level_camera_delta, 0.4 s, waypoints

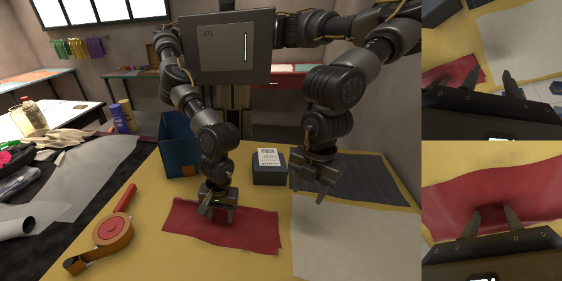R -14 545 392, 0 100 0, -97 0 25, 52. L 226 424 365, 0 100 -1, 69 -1 -72, 50. Base. Camera 1366, -4 54 84, 100 8 0

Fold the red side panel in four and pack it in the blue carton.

R500508500 B500500500
